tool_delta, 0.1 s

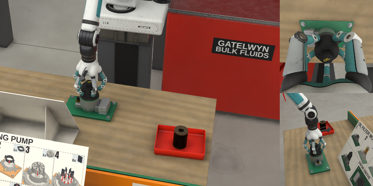R -169 1189 1615, 0 100 0, -43 0 90, 68, tips 0 -42 146, 40 -15 146, 27 33 146, -23 35 146, -40 -10 146. Base. Camera 1304, 2 60 80, 100 -4 0

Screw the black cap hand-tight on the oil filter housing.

R500500491500500500512t500492500i508498500m504507500r495506500l493496500 B500500500
